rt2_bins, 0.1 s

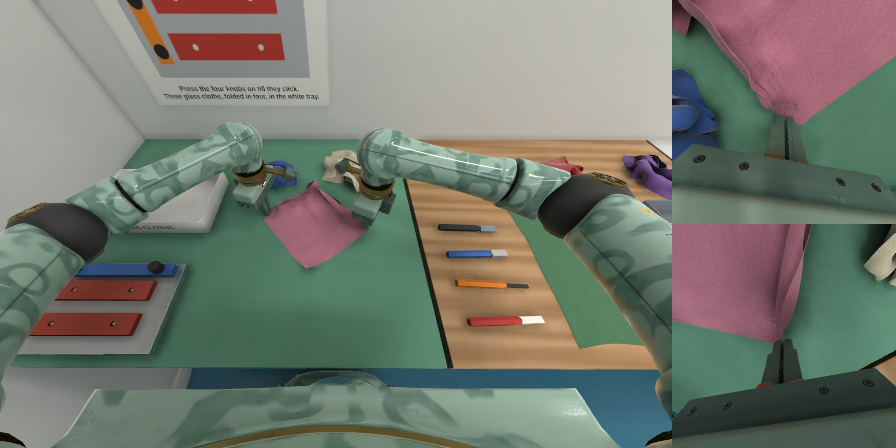R 489 -77 836, 0 2 -100, 89 -45 -1, 2. L 548 188 814, 0 0 -100, -96 27 0, 2. Base. Head 0 55. Camera 168 0 1290, 57 0 -82, 0 -100 0

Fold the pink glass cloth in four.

0 128 128 128 128 128 128 244 128 128 132 128 128 128 241 128 128 128 128 128
